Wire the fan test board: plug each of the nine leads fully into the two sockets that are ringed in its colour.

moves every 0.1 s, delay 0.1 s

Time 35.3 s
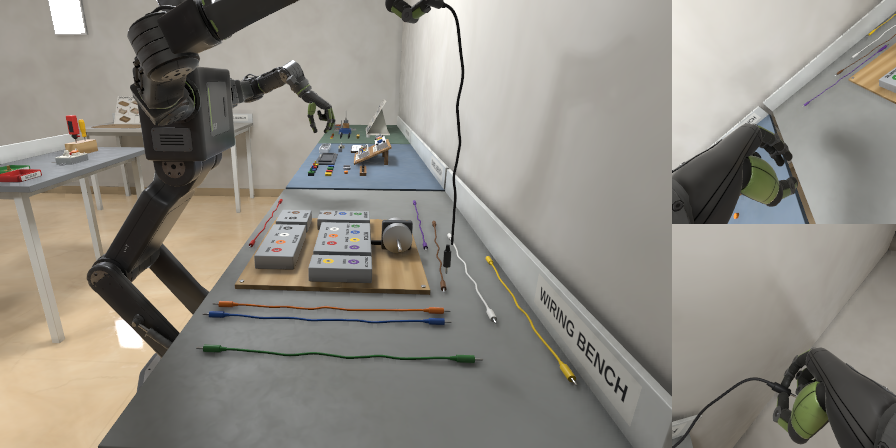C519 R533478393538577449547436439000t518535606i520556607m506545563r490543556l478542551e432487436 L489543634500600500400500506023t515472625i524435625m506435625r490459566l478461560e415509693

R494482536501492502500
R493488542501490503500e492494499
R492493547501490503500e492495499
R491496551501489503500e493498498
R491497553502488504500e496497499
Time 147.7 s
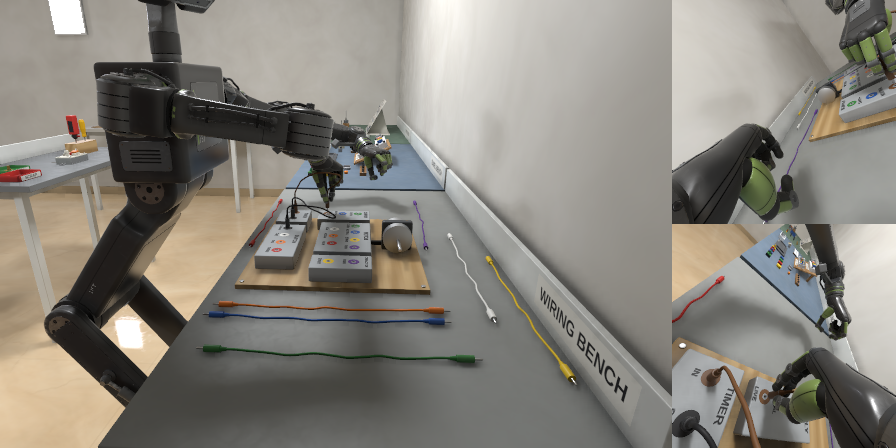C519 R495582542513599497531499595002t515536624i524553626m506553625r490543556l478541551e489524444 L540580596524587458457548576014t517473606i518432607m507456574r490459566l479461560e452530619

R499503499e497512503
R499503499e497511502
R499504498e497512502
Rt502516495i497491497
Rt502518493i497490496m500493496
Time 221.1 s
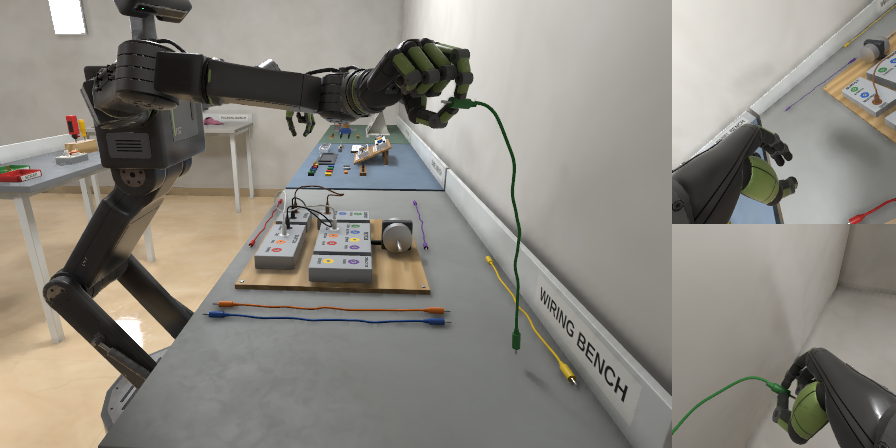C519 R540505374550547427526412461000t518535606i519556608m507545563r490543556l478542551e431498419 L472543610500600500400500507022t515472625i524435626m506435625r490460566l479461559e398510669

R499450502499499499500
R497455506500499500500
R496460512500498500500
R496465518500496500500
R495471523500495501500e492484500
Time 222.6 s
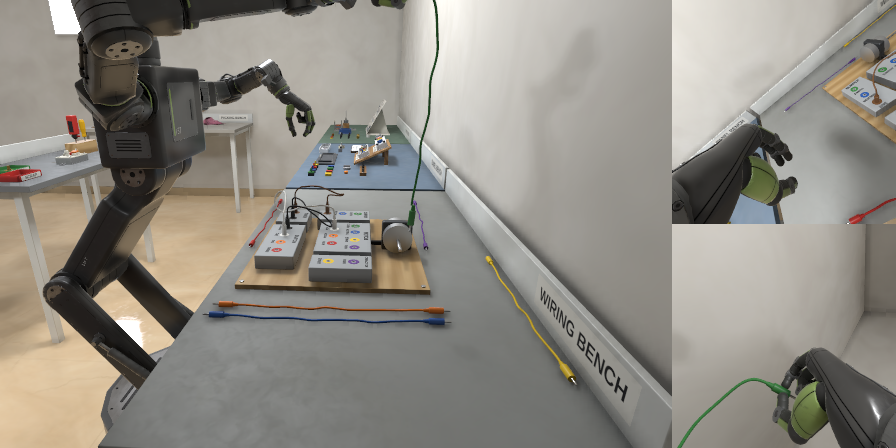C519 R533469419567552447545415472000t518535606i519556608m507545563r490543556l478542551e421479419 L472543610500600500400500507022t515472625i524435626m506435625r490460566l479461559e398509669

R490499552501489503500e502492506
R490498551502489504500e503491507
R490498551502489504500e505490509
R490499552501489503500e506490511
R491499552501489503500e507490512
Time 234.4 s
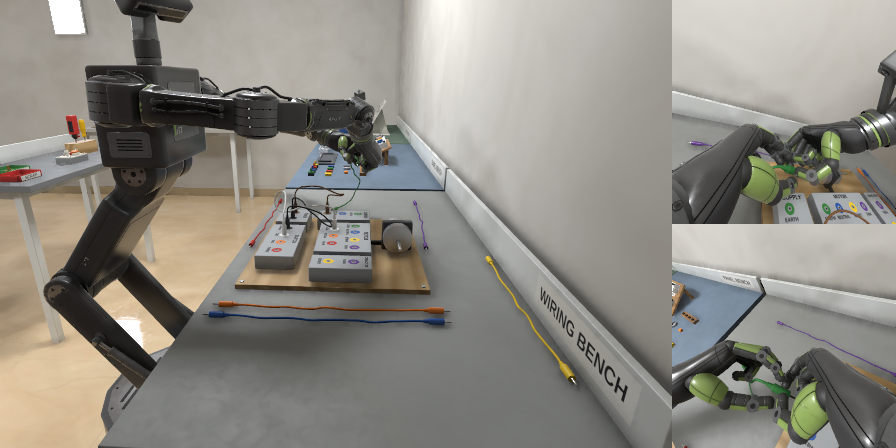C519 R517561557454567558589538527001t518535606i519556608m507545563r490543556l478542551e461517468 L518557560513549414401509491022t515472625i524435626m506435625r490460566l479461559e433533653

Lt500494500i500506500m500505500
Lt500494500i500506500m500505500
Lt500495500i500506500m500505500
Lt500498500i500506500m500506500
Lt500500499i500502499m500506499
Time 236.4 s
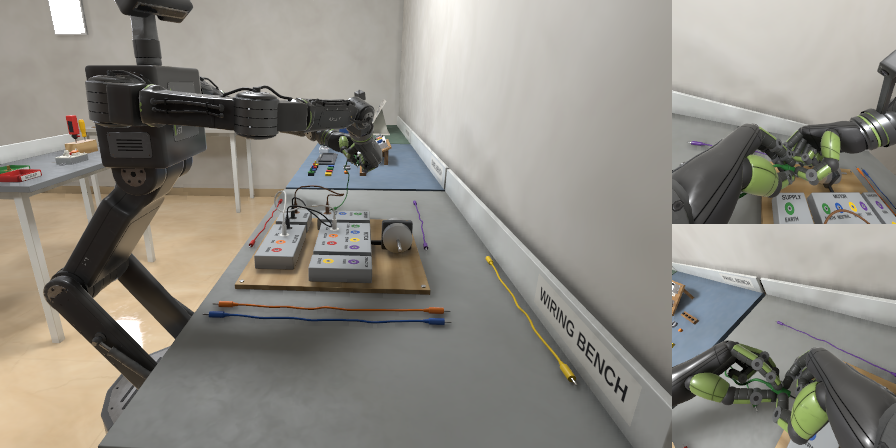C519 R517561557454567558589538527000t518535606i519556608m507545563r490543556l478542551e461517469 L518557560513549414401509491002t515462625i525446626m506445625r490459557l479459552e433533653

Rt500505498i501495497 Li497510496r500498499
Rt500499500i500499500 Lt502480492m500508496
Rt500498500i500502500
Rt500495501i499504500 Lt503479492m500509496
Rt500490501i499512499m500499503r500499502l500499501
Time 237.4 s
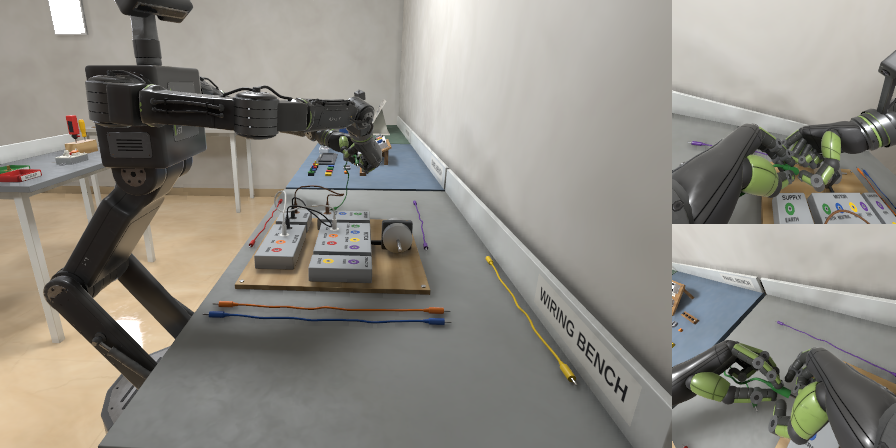C519 R517561557454567558589538527015t518526606i517568608m507543571r490540561l478540556e461517468 L518557560513549414401509491002t515462625i524445626m507445625r490457556l478458551e433533653

R502494493m500500502r500500502l500500502
R504492490r500500502 L499499498501500500500
R506491486r500500502 L499500496504500500500
R507491483500500499500r500500502 L499500493508500500500
R508491477500501496500m500500501r500500502l501499501 L499501490512500500500
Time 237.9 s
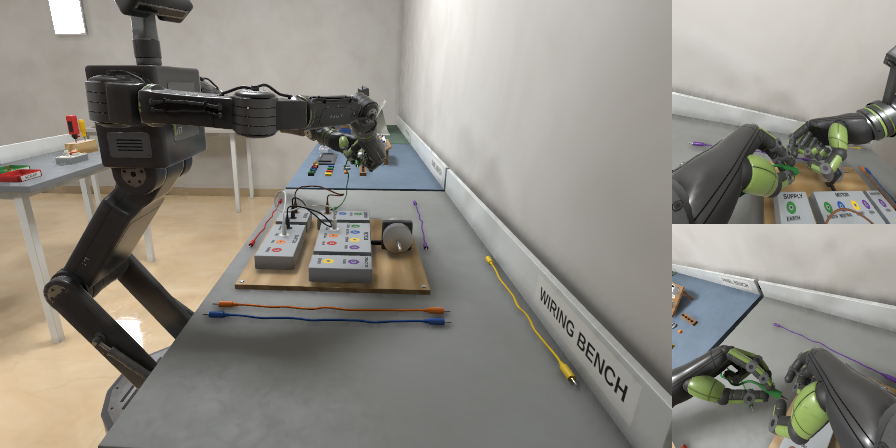C519 R520558552454567558589538527014t518526606i517568608m507543574r490540564l478540559e461516467 L518558559513552416401509491002t515462625i524445626m507445625r490457556l478458551e434533652

R509491470500501493500 L500502487516500500500
R510493465500501490500e493498474 L500503485518501500500
R510495461501501489500e493497472 L500503485518501501500
R510498459500501488500e490503471 L500503485518500501500
R510501459500502488500e489507472 L499503485519500500500
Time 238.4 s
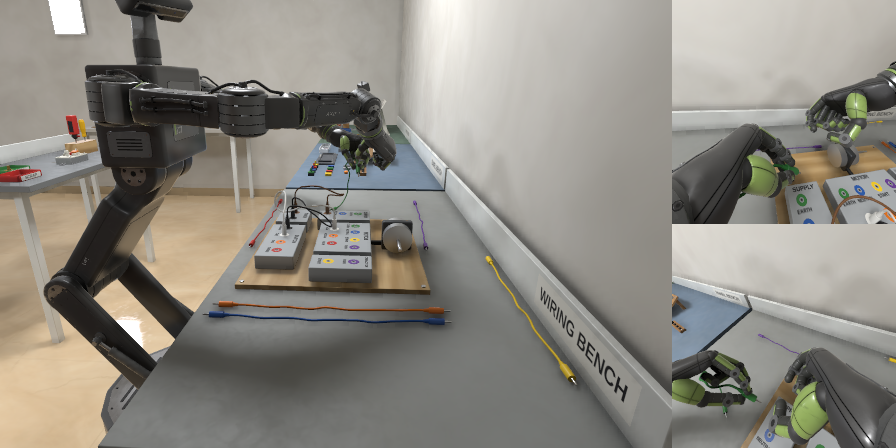C519 R526555534466574559594523525014t518526606i517568608m507543574r490540566l479539560e458514455 L518561553511575435401510495002t515462625i524445626m507445625r490457556l478458551e442531646

R509501460500502488500e489506474 L500502485519501500500
R508504459500501488500e488507475 L499504485518501501500
R508504459500501488500e487510477 L500503486518501500500
R508506460500502488500e485513478 L500505486519500500500
R508506460500502488500e485512480 L500506486518500500500
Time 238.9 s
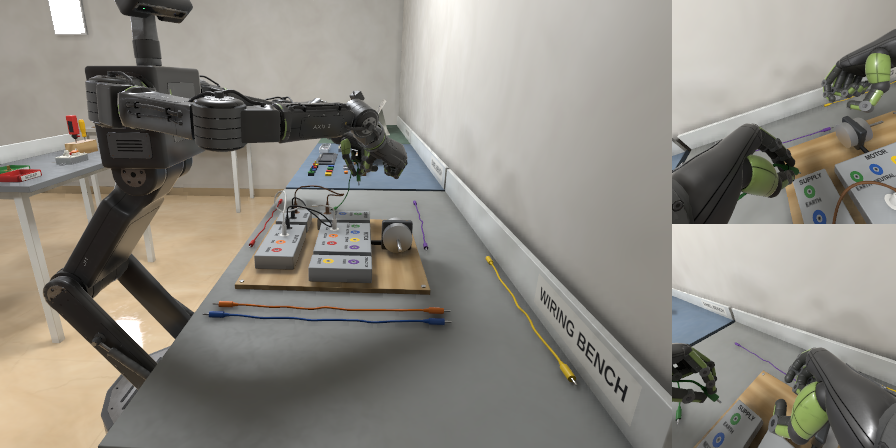C519 R533557512486579559598501522014t518526606i517568608m507543574r490540566l479539560e451518439 L519564547510593464401511500002t515462625i524445626m507445625r490457556l478458551e454528635

R507508460500502488500 L500508487518501500500
R507507460500502488500 L499508489518501501500
R507507461500501488500 L499509490518500501500e516490468
R508507461500501488500 L499511492516500500500
R508507461500502488500 L500513494513501500500
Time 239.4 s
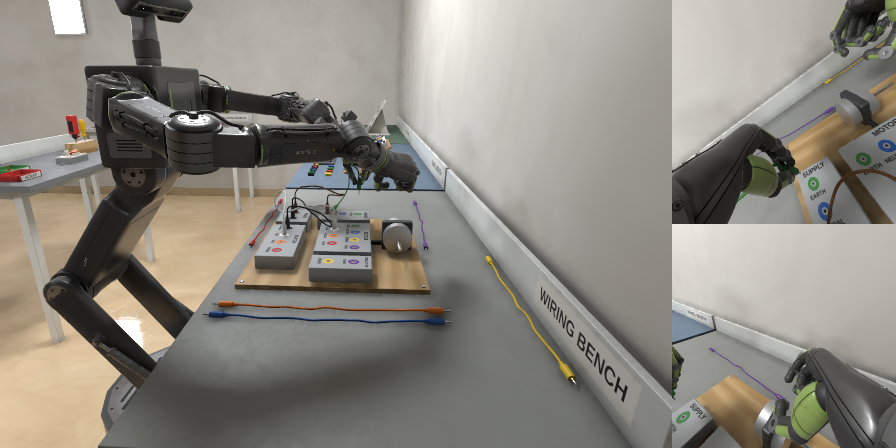C519 R538562490506580559596479519014t518526606i517568608m507543574r490540566l479539560e442526429 L519569542509600498401509505002t515462625i524445626m507445625r490457556l478458551e463523619

R507507462500502488500 L500517497509501500500
R507506464500501488500 L499519499504500500500
R506504470499501490500 L498517501
R504502480499501493500 L499512502
R502500490 L499507502
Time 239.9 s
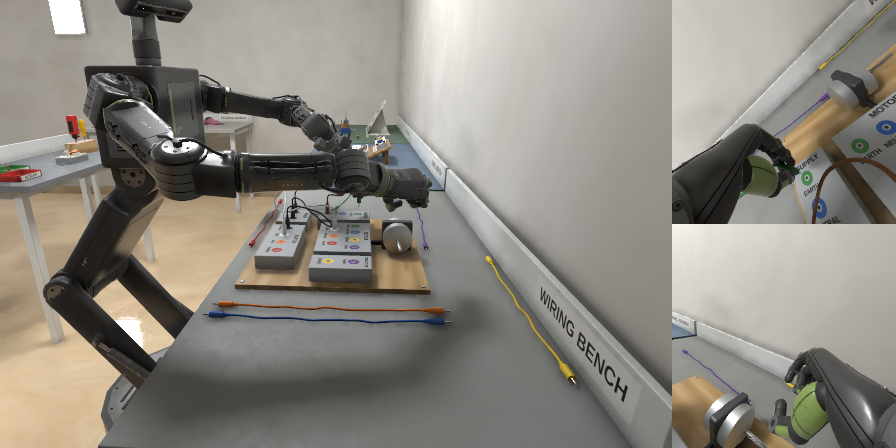C519 R543565471524577559590460516014t518526606i517568608m507543574r490540566l479539560e436535427 L519579541508599509401508506002t515462625i524445626m507445625r490457556l478458551e465525611

R500500497500500499500 L499502501
hold
hold
hold
hold
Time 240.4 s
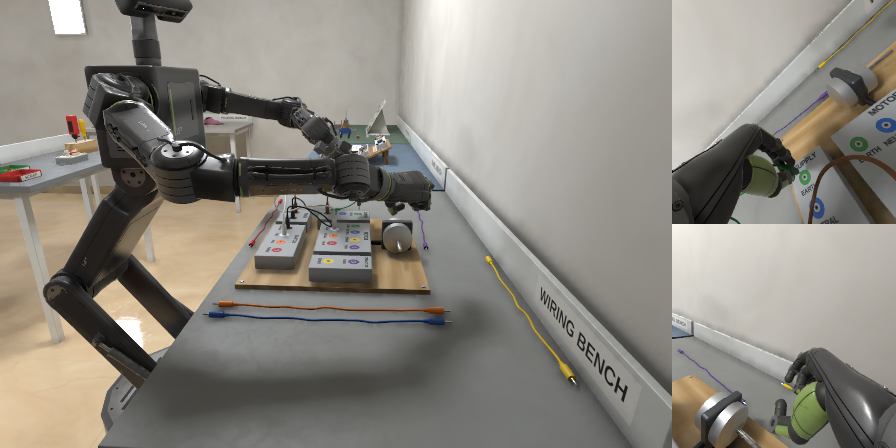C519 R544566469525577559589458516014t518526606i517568608m507543574r490540566l479539560e436537427 L519580541509599508401508506002t515462625i524445626m507445625r490457556l478458551e465527611

hold
R499497503 L499499503
hold
hold
hold
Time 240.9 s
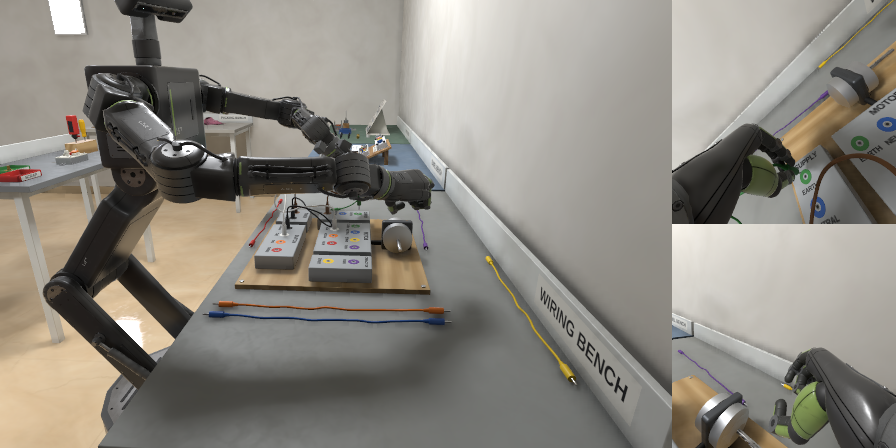C519 R544566469525577559589458516014t518526606i517568608m507543574r490540566l479539560e436537427 L519580541509599508401508506002t515462625i524445626m507445625r490457556l478458551e465527612

L498500501
L498502501
L498504501500500501500
L498505501
L498505501
L498505501
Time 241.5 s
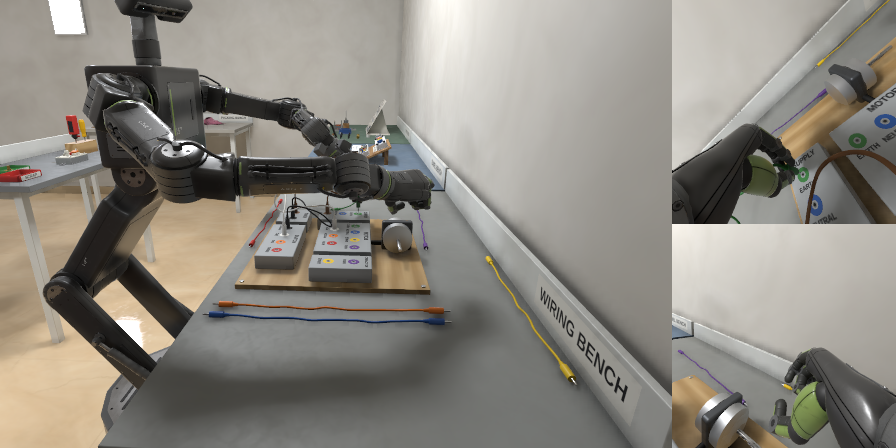C519 R544566469525577559589458516014t518526606i517568608m507543574r490540566l479539560e436537427 L518582541508599508400507506002t515462625i524445626m507445625r490457556l478458551e465528612

L499505502
L499504502500500501500
L499503502
R499499502 L499504501
Le501498498
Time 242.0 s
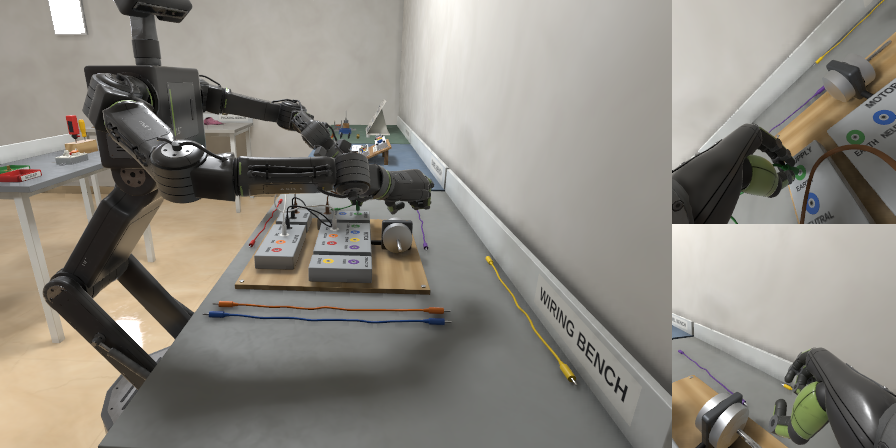C519 R544565469525577559589458516014t518526606i517568608m507543574r490540566l479539560e436537427 L518584541507599508400506506002t515462625i524445626m507445625r490457556l478458551e464529612

hold
hold
hold
L498504502
L498505502
L498507503
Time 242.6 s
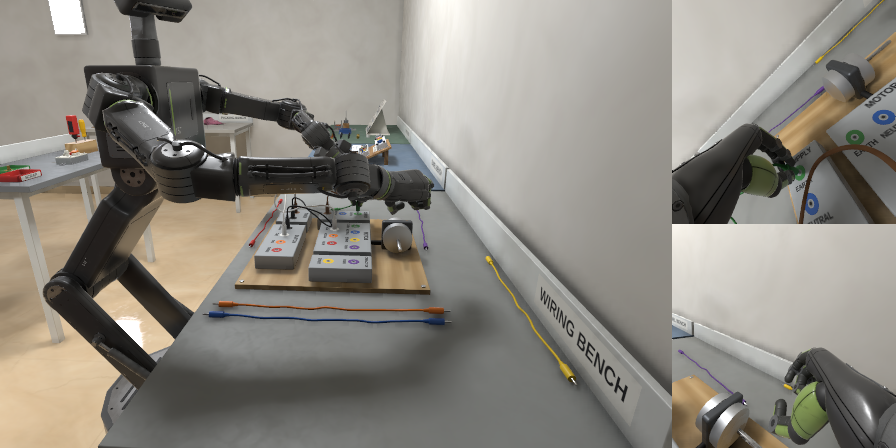C519 R544566469525577559589458516014t518526606i517568608m507543574r490540566l479539560e436537427 L518584541507599508400507506002t515462625i524445626m507445625r490457556l478458551e465528611

L498509503
L498509503501500501500
L497511503501500502500
L497513503
L497514503
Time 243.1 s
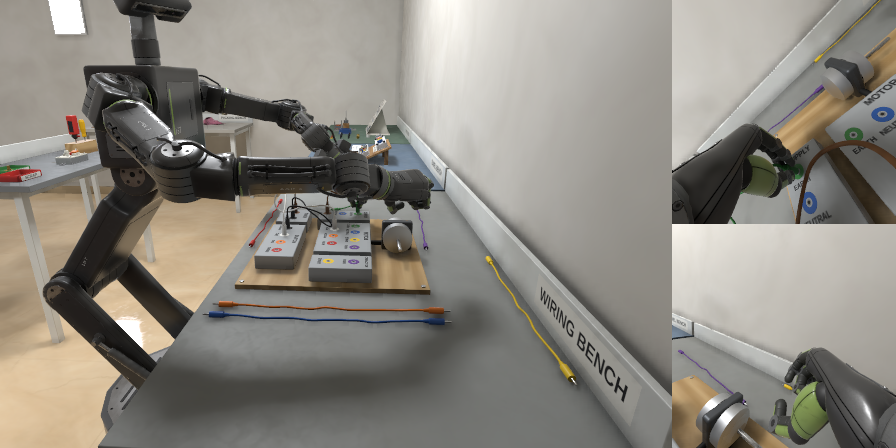C519 R544565469525577559589458516014t518526606i517568608m507543574r490540566l479539560e436537427 L518586541507599509400506507002t515462625i524445626m507445625r490457556l478458551e464529611

R500499501 L497515503
L497515503
L497512503501499502500
L496511504
hold
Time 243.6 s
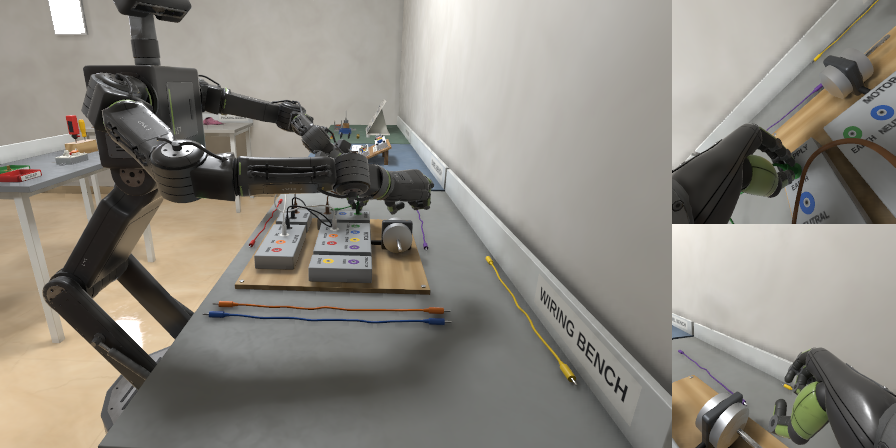C519 R544566469525577559589458516014t518526606i517568608m507543574r490540566l479539560e436537428 L518587541507599509400506506001t515461624i524445626m507445625r490457556l478458551e464530611

hold
Lt502483494i498509497m499507497r500500501
L496510503t501494497i499501498m499500498r500501502l501501503
L497509503t501506500i500493500m500492500r500502505l501503505
L498507503t500511501i501490500m500490501r500503508l500502504
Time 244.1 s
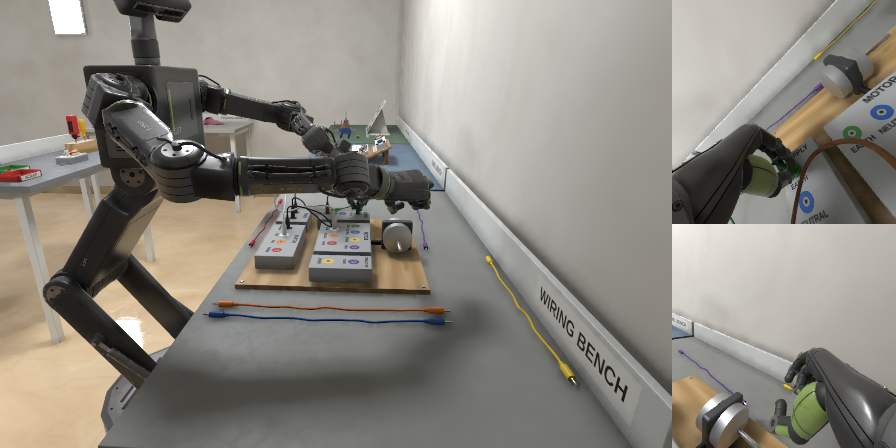C519 R544565469525577559589458516014t518526606i517568608m507543574r490540566l479539560e436537427 L518587541506599509400506506002t515461624i525444626m506445625r490457557l478459552e464530611

L499502502t500513501i500491500m500490501r500502508
L499496501t500507500i499494499m500495500r500501507l500500502
L499494500i499499500m500499500r500500505
L500494500i499501500
L500494500l500500502
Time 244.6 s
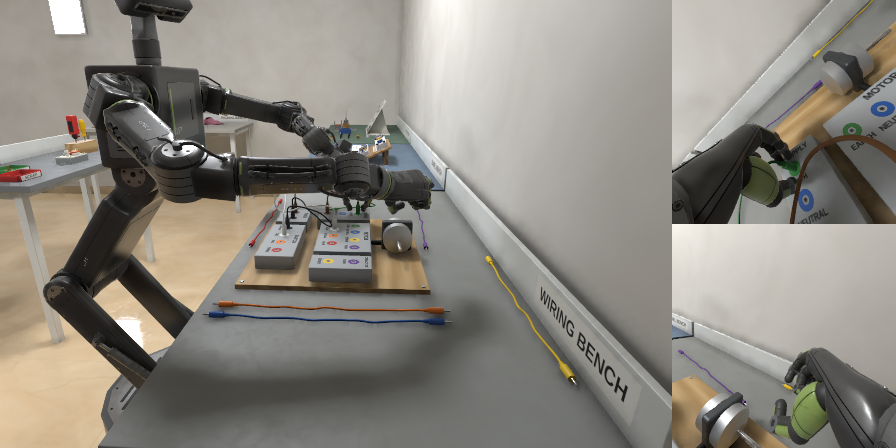C519 R544566469525577559589458516014t518526606i517568608m507543574r490540566l479539560e436537427 L518588542505599509400505506024t515472624i524433625m506434625r490460568l479461557e464530611

L500492500
L499485500r499500500
L499478500r500500499
L499471501r500500498
L499467502e503481502
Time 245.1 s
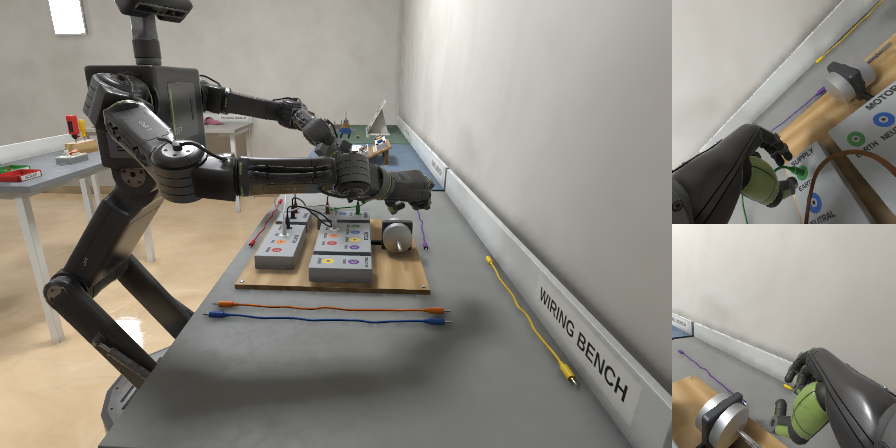C519 R544566469525577559589458516014t518526606i517568608m507543574r490540566l479539560e436537427 L518580541505599509400505506023t515472624i524435625m506434625r490460568l478461559e465527611

L499468502
L499473501500500499500r500500499
L499483501
L499492501500500499500
L499497501
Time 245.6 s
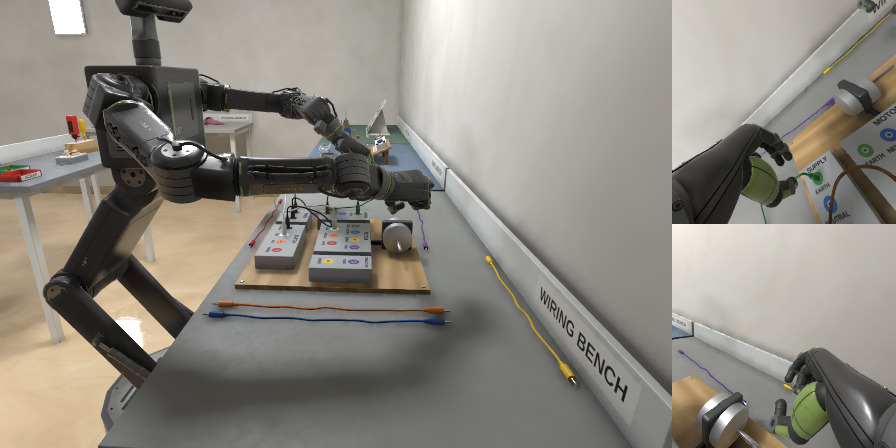C519 R544566469525577559589458516014t518526606i517568608m507543574r490540566l479539560e436537427 L518567541506599509400506506023t515472624i524435625m506434625r490460566l478461559e466520612

hold
hold
hold
B501504500
B505514500
B511527500
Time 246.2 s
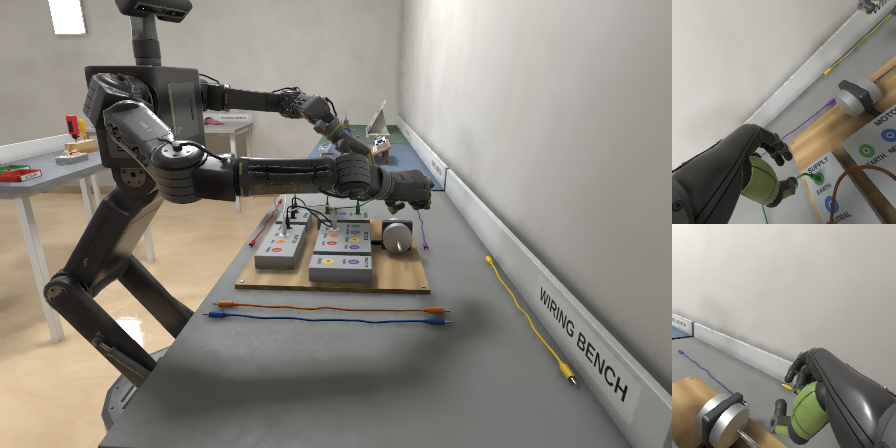C519 R544566470525577559589458516014t518526606i517568608m507543574r490540566l479539560e436537428 L518567542507599510400506506023t515472624i524435625m506434625r490460566l478461559e466519612

L501500506499500500500 B516540500
B520549500
L500500504 B521553500
B520551500
B517544500
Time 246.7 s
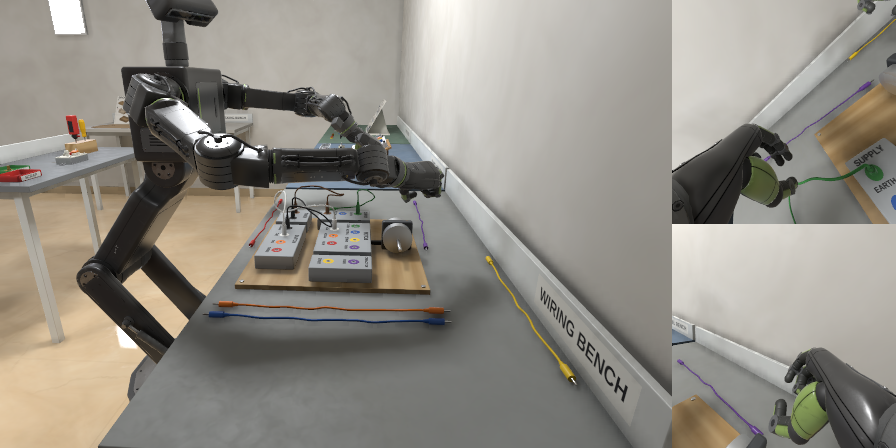C519 R556566495525577559590459517014t518526606i517568608m507543574r490540566l479539560e447537449 L530567567506599509400506506023t515472624i524435625m506434625r490460566l478461559e476520634

B513533500
B507519500
hold
hold
hold
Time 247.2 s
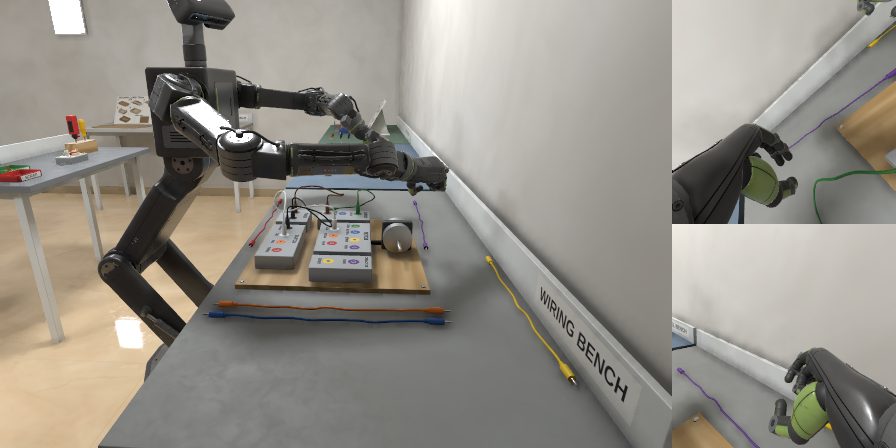C519 R561566506525577559589458516014t518526606i517568608m507543574r490540566l479539560e453537463 L535567578507599509400506506023t515472624i524435625m506434625r490460566l478461559e483519648

hold
hold
hold
hold
hold
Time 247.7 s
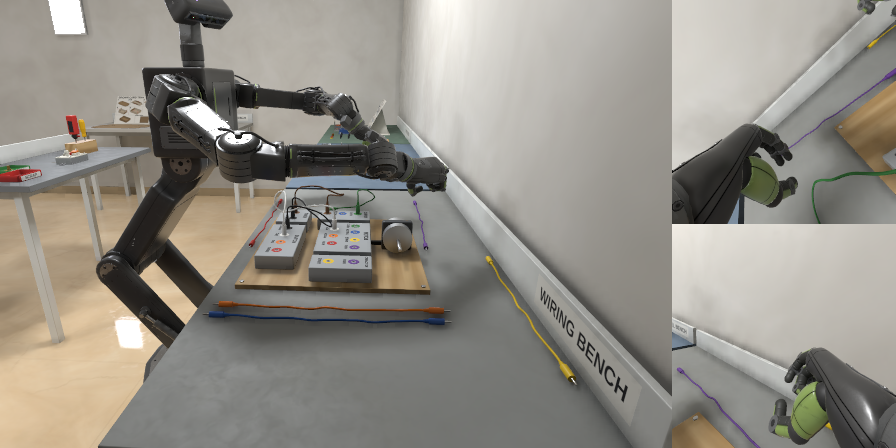C519 R561566506525577559589458516014t518526606i517568608m507543574r490540566l479539560e453537463 L535567578507599509400506506023t515472624i524435625m506434625r490460566l478461559e483519648

hold
hold
R495499506499502501500t499501500i500499499 L499497501498501500500
R490499512498505503500t500504499i501496498m500500498r500500499l500501499 L499495502497501501500
R486498516498507503500t499501500i500498500m499500500r500501500 L498494502496502501500
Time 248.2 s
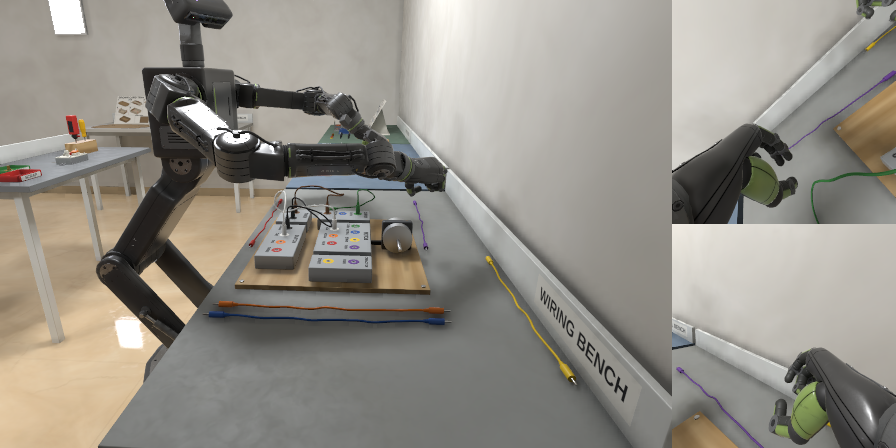C519 R560566507525578558590460515014t517526606i517567607m507543574r490540566l479539560e452536463 L535566577507600508400506507023t515472624i524435625m506434625r490460566l478461559e483519649

R484498518498507503500t501505499i501495499m500500498r500501498l500501498 L498493501495502501500
R484499518498507504500t500499501i500501501m500500501r500500501l500500501 L499493501494502501500
R484500518498508504500t500502500i500498500m500500499r500500499l500499500e499480493 L499492500494502501500
R483500519498508504500t500499501i500502501m500500501r500500501l500499501e498492496 L499493501495502501500
R483500519498508505500i500501501 L499492501495502501500
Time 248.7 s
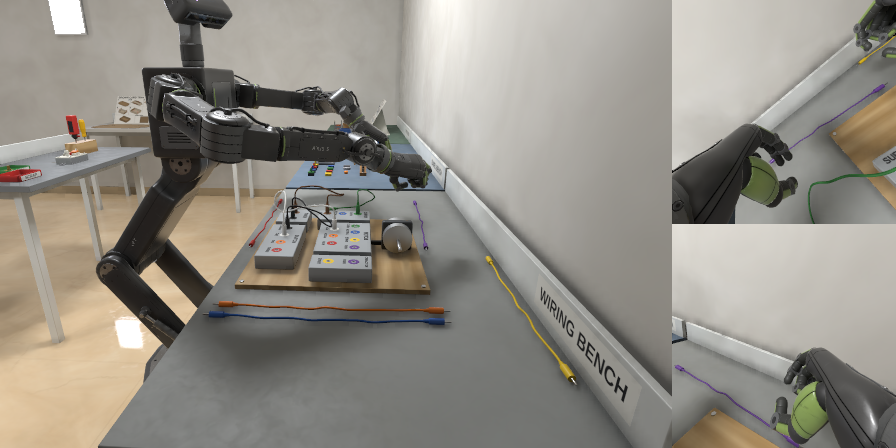C519 R552566516527582551594466504009t517529606i518564607m506543573r490540565l479539559e448526456 L535563577504600498401505510023t515472624i524435625m506434625r490460566l478461559e481520653

R484499518498508504500r500500501 L498493501494502501500
R482500521497509505500t500499500 L499492500493503502500
R476501529496512506500 L499489500491503502500
R471501534496515507500 L499487501490504502500
R470501536496516508500 L498487501490504502500
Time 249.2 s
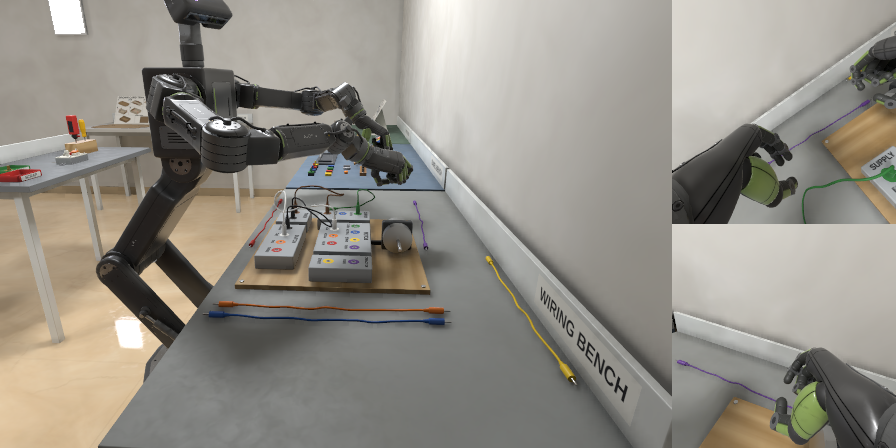C519 R541567528527587541596476488011t517528606i518565608m506543574r490540566l478539560e448531456 L534559576501599484401503514023t515472624i524435625m506434625r490460566l478461559e480520657

R470502536496516508500 L498487500489504503500
R470504535495515508500e525506528 L498487500489504503500
R470505535495515508500e528505535 L499486500489505502500
R470506535495515508500e529505541 L499487500489505502500
R469508536495515509500e528504545 L498488500489504503500
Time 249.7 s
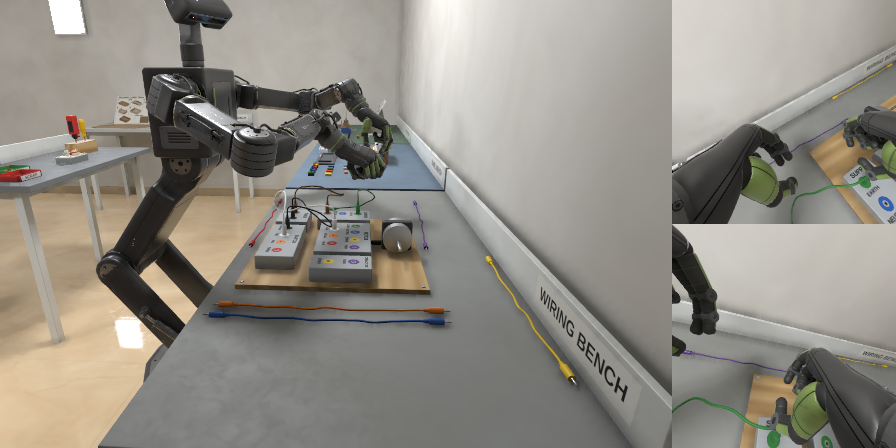C519 R525569546525593526591487461011t517528606i518565608m506543574r490540566l478539560e459536470 L534552575494594465403502522023t515472624i524435625m506434625r490460566l478461559e476521663

R470509535495515509500e526503549 L498487499489504503500
R471511534495515509500 L498486499489504502500
R471514533495515509500e517507553 L498488499490504502500
R471516532495515509500e515498551 L498488499490504502500
R473518531495515508500e516482549 L499487498489504503500
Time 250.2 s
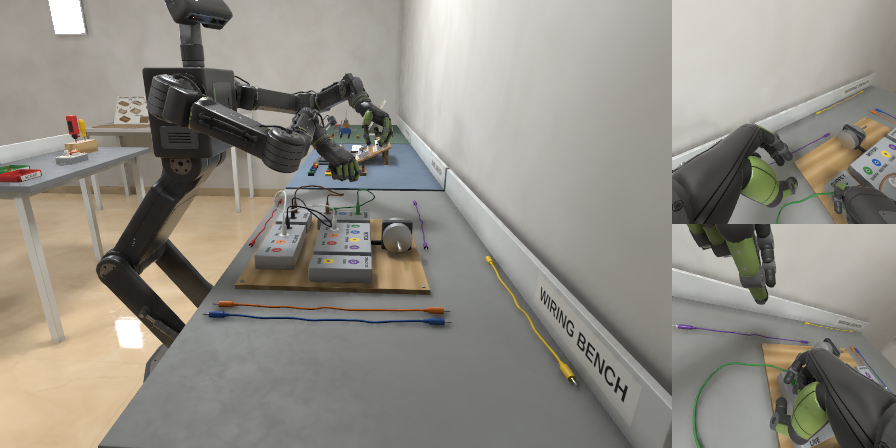C519 R509576564515598512578496437011t517528606i518565608m506543574r490540566l478539560e471539496 L533545574486584448404502529023t515472624i524435625m506434625r490460566l478461559e474524667

R475522529495515508500e514476548 L499487498489504503500
R478526525496515508500e508483546 L498489498490504502500
R481527521497514507500e500499539 L498490498492503501500
R485527515497511506500e495510531 L498492498494502501500
R490524509498508504500e494513521 L499495498496502501500
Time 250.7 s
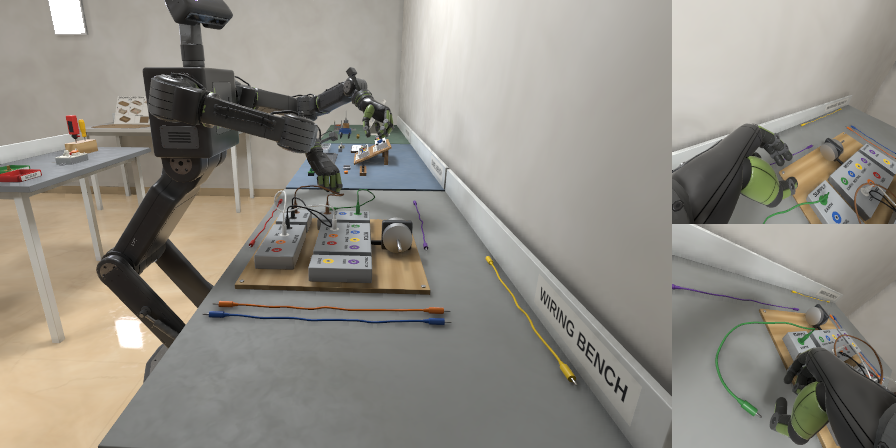C519 R496590578503600501558499419011t517528606i518565608m506543574r490540566l478539560e476532521 L533539573479573435406504535023t515472624i524435625m506434625r490460566l478461559e472527669

R495516504
R498509501500501501500
R499503499
L498499499
hold
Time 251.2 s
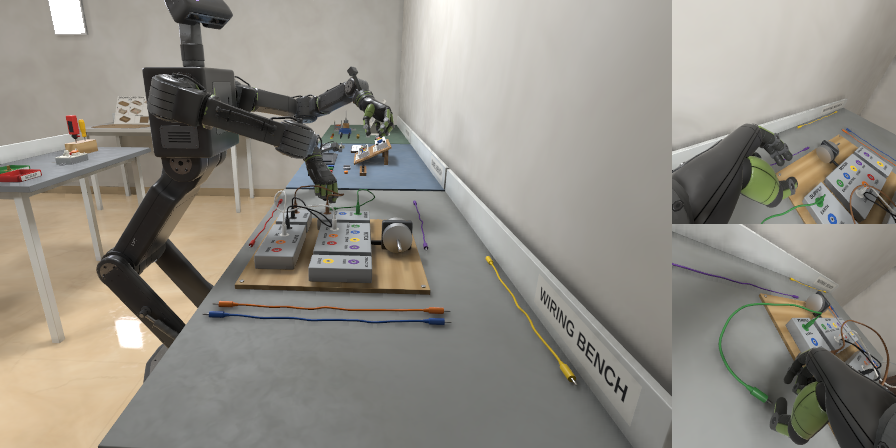C519 R495597579500600500554500416011t517528606i518565608m506543574r490540566l478539560e474537526 L533538573477571433407504536023t515472624i524435625m506434625r490460566l478461559e472527668

hold
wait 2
R499499498 L499499497
R500500497
L498499498
R499499499
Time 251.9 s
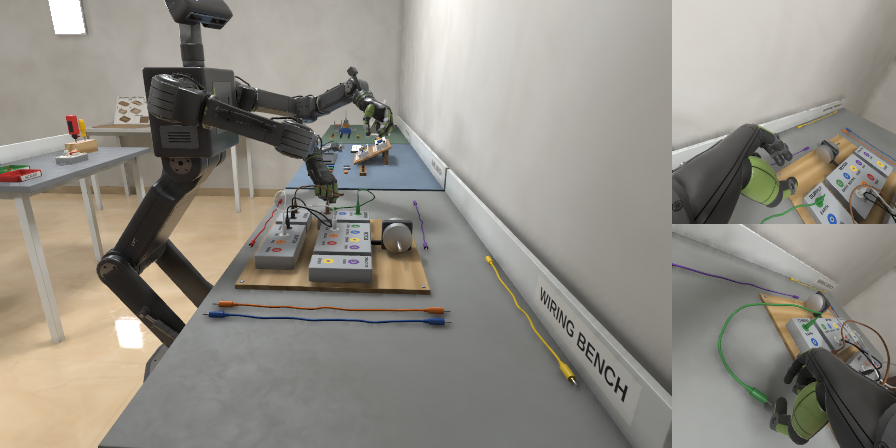C519 R495597579500600500554500416011t517528606i518565608m506543574r490540566l478539560e474537526 L533538572478571433407504536023t515472624i524435625m506434625r490460566l478461559e472527668

hold
L499499499
R499500501
R500502502
R501506505500501500500
R502509508501502500500
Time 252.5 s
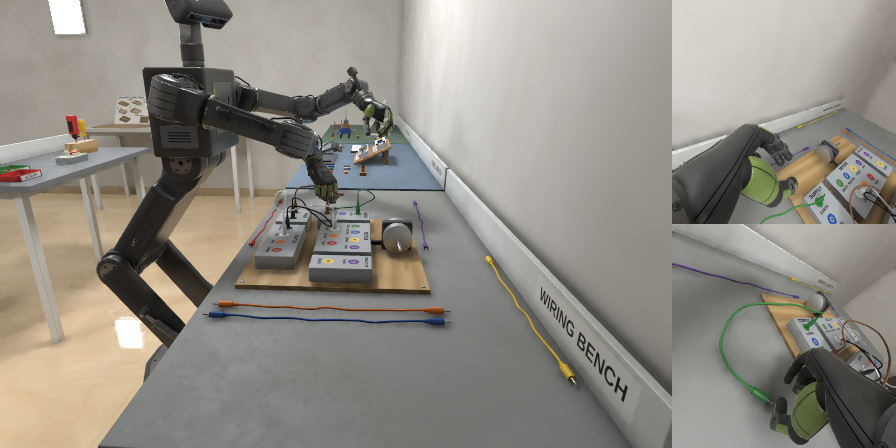C519 R495597580500600500554500416011t517528606i518565608m506543574r490540566l478539560e474537527 L532539572478571433407504536023t515472624i524435625m506434625r490460566l478461559e472528668

R502511509
R501511508500501499500e493513510
R500510505e493514507
R500509501
R500506500
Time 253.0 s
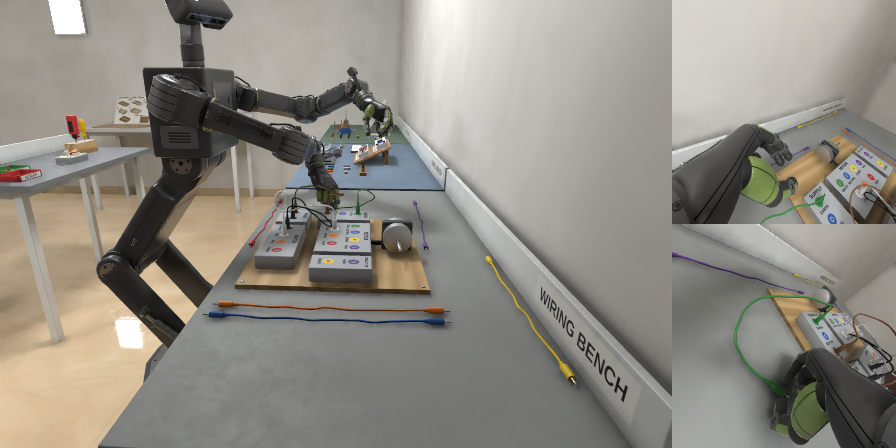C519 R496603584500600500552500414011t517528606i518565608m506543574r490540566l478539560e471542532 L532539572478571433407504536023t515472624i524435625m506434625r490460566l478461559e472528668

R499504499
hold
hold
hold
Rt500505500i500495500
hold
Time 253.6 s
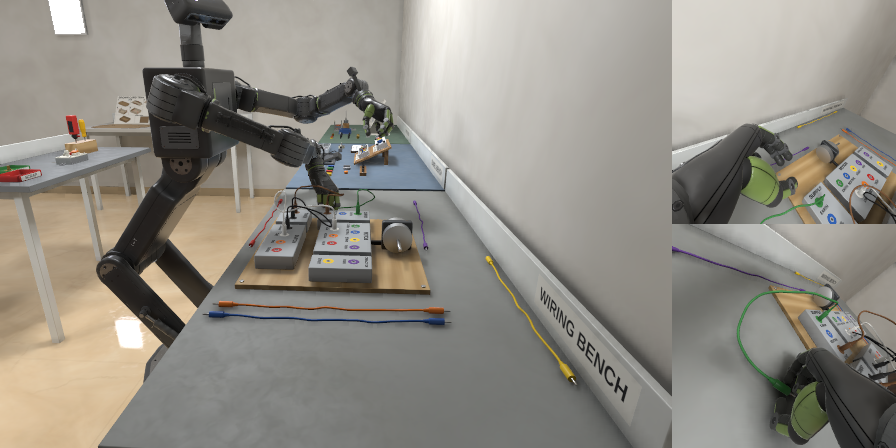C519 R496606584500600500552500414011t517528606i518565608m506543574r490540566l478539560e471543532 L532539572478571433407504536023t515472624i524435625m506434625r490460566l478461559e472528668

Ri500495500
Rt500502500i501494500
hold
Rt500502500i501494500
Rt500499499i500498498
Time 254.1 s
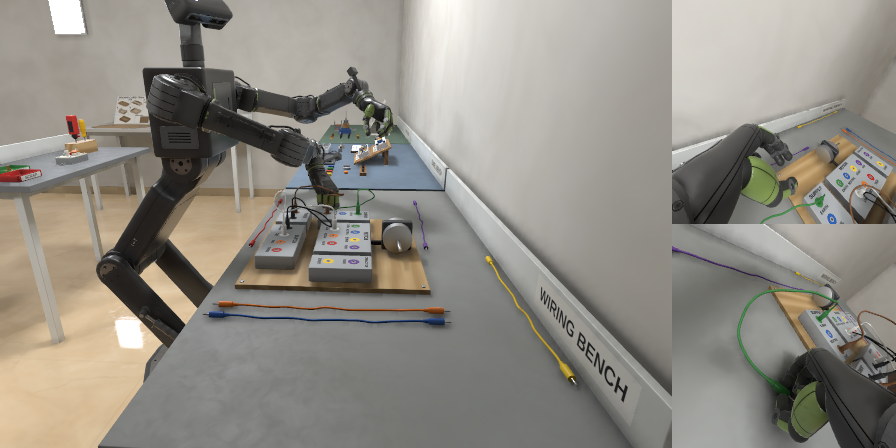C519 R496606584500600500552500414002t517533607i519557609m506543574r490540566l478539560e471543532 L532539572478571433407504536023t515472624i524435625m506434625r490460566l478461559e472528668

Rt501503498i501496497m500500498r500500498l501501499
Rt501508496i501493495m500500497r500500497l501500497
Rt501510495i501492495m500500497
R499498499i502491496m500500497r500500497l501500497
R499495499t501509496m500500497r500500497l501500497
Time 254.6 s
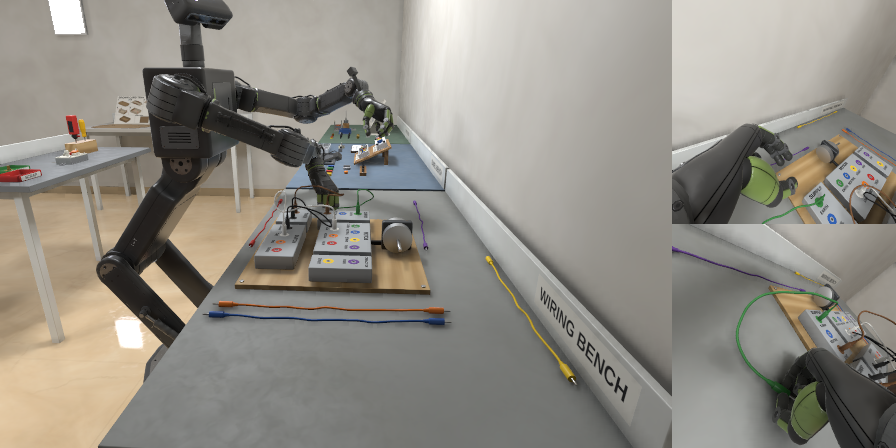C519 R496606584500600500552500414000t518535605i519556607m506543571r490540563l479539557e471543532 L532539572478571433407504536023t515472624i524435625m506434625r490460566l478461559e472528668

R499490499m500500497
R499485499501500500500i500491495m500500497r500500497l500500498
R497480498502499500500
R494475497504496500500m500500497r500501497l500501498
R491472496507494500500
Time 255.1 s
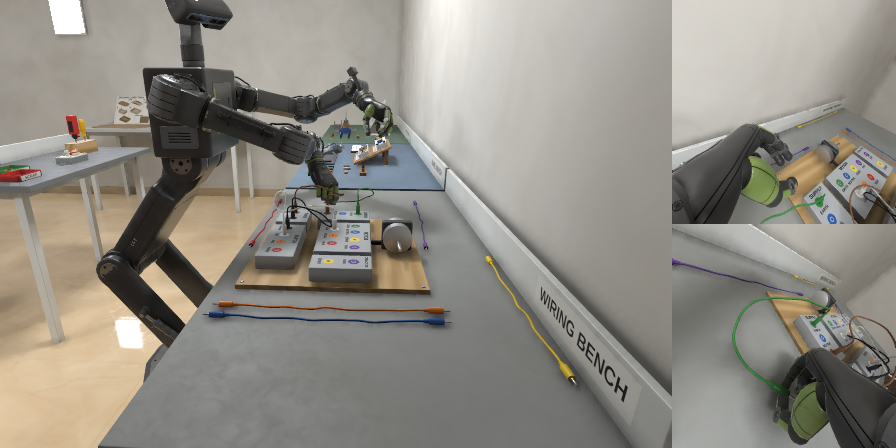C519 R496598584500600502553502415000t518535606i519555608m507543567r490540559l479539554e472541530 L533539572478571433407504536023t515472624i524435625m506434625r490460566l478461559e472528668

R488470494510491499500e508487472
R486468492512489499500m500501498r499501498l500501499e510478467
R487467491513489499500e510469465
R488467489513489499500e507469464
R490468487513489499500m500501499r500502499l500501499e502477460
